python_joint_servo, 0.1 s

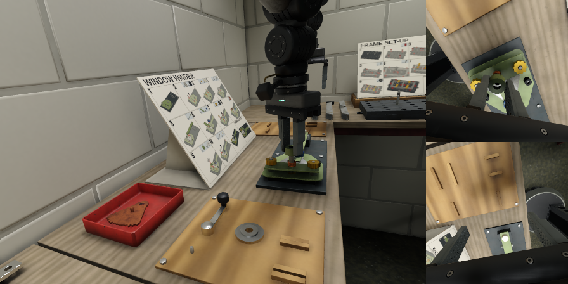R joints 122 42 -125 114 -69 17 -124, 485 -323 1033, 0 0 -100, -98 -20 0, 100. L joints 107 5 -116 119 -61 4 -96, 405 60 944, 0 0 -100, 90 -44 0, 27. Torso joints 756. Base. Camera 236 549 1126, 59 -75 -29, -80 -59 -11
right.servo_j([2.133, 0.736, -2.182, 1.985, -1.210, 0.289, -2.170])
right.gripper.move(0.100)
left.servo_j([1.873, 0.087, -2.022, 2.073, -1.060, 0.074, -1.667])
left.gripper.move(0.027)
torso.move(0.756)
base.move(0.000, 0.000, 0.000)

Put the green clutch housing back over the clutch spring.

left.servo_j([1.862, 0.084, -2.028, 2.068, -1.058, 0.061, -1.670])
left.gripper.move(0.000)
